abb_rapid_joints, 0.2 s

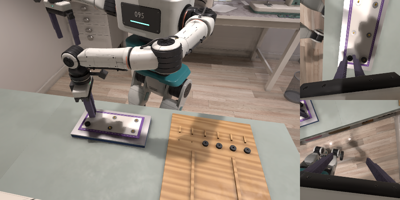R joints 118 79 -88 128 -66 110 -127, 299 -329 230, 0 0 -100, 0 -100 0, 128. L joints 90 7 -97 77 -88 84 -159, 478 -16 48, 0 0 -100, 76 65 0, 21. Torso joints 318. Base. Camera 766 479 587, -61 -42 -67, -57 82 0
T_ROB_R: MoveAbsJ [118.3,79.4,-87.7,128.3,-66.3,109.8,-126.8], vmax, fine, tool0;
T_ROB_R: g_MoveTo 128.0;
T_ROB_L: MoveAbsJ [90.0,6.7,-96.6,77.1,-88.4,83.8,-158.8], vmax, fine, tool0;
T_ROB_L: g_MoveTo 20.9;
Set_torso [317.8];
Set_base [0.0,0.0,0.0];

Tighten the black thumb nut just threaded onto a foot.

T_ROB_L: MoveAbsJ [90.0,6.9,-96.5,77.5,-88.6,83.6,-163.7], vmax, fine, tool0;
T_ROB_L: g_MoveTo 35.9;
Set_base [-0.2,0.0,0.0];
